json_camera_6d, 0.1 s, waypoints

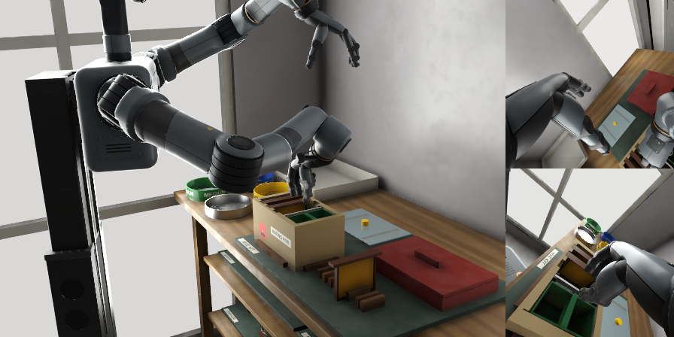R 128 68 1408, -1 92 39, -45 -35 82, 32, tips 17 23 124, 26 71 125, 6 71 125, -13 41 66. L 202 -269 1355, 4 96 29, -99 7 -11, 96, tips 17 13 122, 29 -106 123, 6 -107 125, -18 -107 121. Base. Camera 659, -4 -96 -29
{"right": {"position": [0.128, 0.068, 1.408], "rotation": [-0.895, 0.166, -0.415, -0.447, -0.354, 0.822], "gripper": 0.032, "thumb": [0.017, 0.023, 0.124], "index": [0.026, 0.071, 0.125], "middle": [0.006, 0.071, 0.125], "ring": [-0.013, 0.041, 0.066]}, "left": {"position": [0.202, -0.269, 1.355], "rotation": [0.122, 0.280, -0.952, -0.992, 0.073, -0.106], "gripper": 0.096, "thumb": [0.017, 0.013, 0.122], "index": [0.029, -0.106, 0.123], "middle": [0.006, -0.107, 0.125], "ring": [-0.018, -0.107, 0.121]}, "base": [0.000, 0.000, 0.000]}

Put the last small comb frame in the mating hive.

{"right": {"position": [0.152, 0.085, 1.357], "rotation": [-0.894, 0.166, -0.415, -0.447, -0.362, 0.818], "gripper": 0.033, "thumb": [0.017, 0.023, 0.124], "index": [0.026, 0.071, 0.125], "middle": [0.006, 0.071, 0.125], "ring": [-0.013, 0.040, 0.066]}, "left": {"position": [0.202, -0.269, 1.355], "rotation": [0.122, 0.280, -0.952, -0.992, 0.073, -0.106], "gripper": 0.096, "thumb": [0.017, 0.013, 0.122], "index": [0.029, -0.106, 0.123], "middle": [0.006, -0.107, 0.125], "ring": [-0.018, -0.107, 0.121]}, "base": [0.000, 0.000, 0.000]}
